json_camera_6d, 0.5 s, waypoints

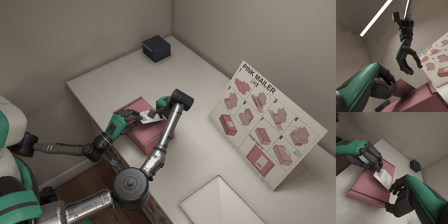R -10 28 1156, 5 66 75, -49 -64 59, 29, tips 15 25 124, 21 69 125, 4 69 125, -13 69 121, -27 72 109. L -117 30 1177, 70 -25 67, -23 81 54, 0, tips 16 -43 123, 21 -54 124, 4 -54 124, -12 -50 120, -27 -53 109. Base. Camera 1820, -2 -66 -75
{"right": {"position": [-0.010, 0.028, 1.156], "rotation": [-0.872, 0.396, -0.287, -0.486, -0.642, 0.593], "gripper": 0.029, "thumb": [0.015, 0.025, 0.124], "index": [0.021, 0.069, 0.125], "middle": [0.004, 0.069, 0.125], "ring": [-0.013, 0.069, 0.121], "little": [-0.027, 0.072, 0.109]}, "left": {"position": [-0.117, 0.030, 1.177], "rotation": [0.675, 0.538, -0.505, -0.234, 0.805, 0.545], "gripper": 0.000, "thumb": [0.016, -0.043, 0.123], "index": [0.021, -0.054, 0.124], "middle": [0.004, -0.054, 0.124], "ring": [-0.012, -0.050, 0.120], "little": [-0.027, -0.053, 0.109]}, "base": [0.000, 0.000, 0.000]}

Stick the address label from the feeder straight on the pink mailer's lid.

{"right": {"position": [-0.017, 0.018, 1.168], "rotation": [-0.873, 0.397, -0.285, -0.486, -0.643, 0.592], "gripper": 0.029, "thumb": [0.015, 0.025, 0.124], "index": [0.021, 0.069, 0.125], "middle": [0.004, 0.069, 0.125], "ring": [-0.013, 0.069, 0.122], "little": [-0.027, 0.072, 0.109]}, "left": {"position": [-0.125, 0.053, 1.192], "rotation": [0.676, 0.538, -0.504, -0.235, 0.805, 0.545], "gripper": 0.000, "thumb": [0.016, -0.056, 0.118], "index": [0.020, -0.044, 0.121], "middle": [0.005, -0.049, 0.122], "ring": [-0.012, -0.049, 0.120], "little": [-0.027, -0.053, 0.109]}, "base": [0.000, 0.000, 0.000]}
